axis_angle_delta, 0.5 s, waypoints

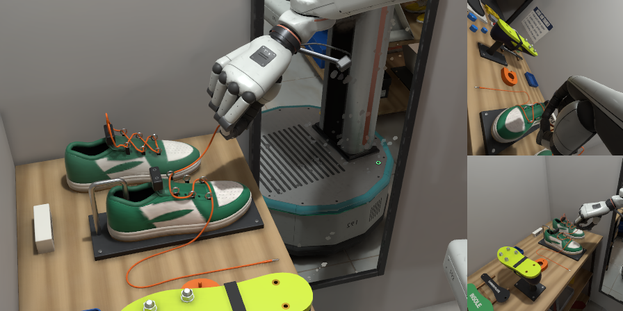R 570 -290 159, 41 8 -91, 57 76 32, 0, tips 25 57 155, 27 73 156, 9 64 89, -15 61 79, -31 59 72. Base. Camera 624 727 918, -5 -78 -62, -100 6 0

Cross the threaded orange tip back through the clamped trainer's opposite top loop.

position: 1.3 -0.3 -6.2; rotation: 0.28 0.27 -0.92 33.1; thumb: 0.1 1.0 -0.5; index: 0.2 -1.0 -0.6; middle: 0.0 0.0 0.0; ring: 0.0 0.0 0.0; little: 0.1 0.0 0.0
base: 0.0 0.0 0.0
